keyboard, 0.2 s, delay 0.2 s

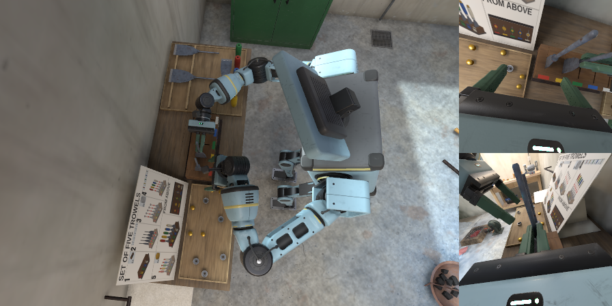R -105 1106 373, -10 19 -98, -99 0 10, 7. L -57 1095 260, -49 87 6, 10 -1 99, 110. Base. Camera 1282, 2 95 31, 100 -2 0

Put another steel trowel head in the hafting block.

R> f1 x7
